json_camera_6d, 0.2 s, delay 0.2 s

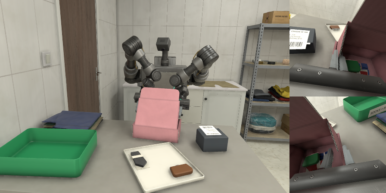R -27 81 1193, -21 74 -64, -97 -7 24, 30. L 187 103 1133, -21 63 -75, -98 -8 20, 2. Base. Camera 504, 2 -97 -26
{"right": {"position": [-0.027, 0.081, 1.193], "rotation": [-0.133, -0.674, -0.727, -0.969, -0.066, 0.238], "gripper": 0.030}, "left": {"position": [0.187, 0.103, 1.133], "rotation": [-0.066, -0.775, -0.629, -0.976, -0.082, 0.203], "gripper": 0.002}, "base": [0.000, 0.000, 0.000]}

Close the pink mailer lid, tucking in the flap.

{"right": {"position": [-0.026, 0.048, 1.222], "rotation": [-0.128, -0.674, -0.727, -0.969, -0.072, 0.237], "gripper": 0.030}, "left": {"position": [0.187, 0.104, 1.134], "rotation": [-0.065, -0.770, -0.634, -0.976, -0.083, 0.201], "gripper": 0.000}, "base": [0.000, 0.000, 0.000]}
